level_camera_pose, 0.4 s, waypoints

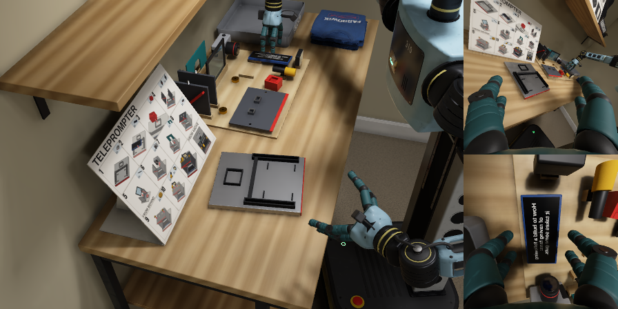R 95 954 1562, -6 98 -17, -31 -18 -93, 82, tips 19 -49 131, 19 49 131, -19 49 131, -19 -49 131. L 185 810 674, -51 20 83, 66 -53 53, 112, tips 19 66 131, 19 -66 131, -19 -66 131, -19 66 131. Base. Camera 1024, -4 69 72, 100 5 0
R524739641494598483469482407082t500500500i500500500m500500500r500500500 L546703418449520583566447553112t500500500i500500500m500500500r500500500 B500500500

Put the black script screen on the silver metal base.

R523749639494598483469482407082
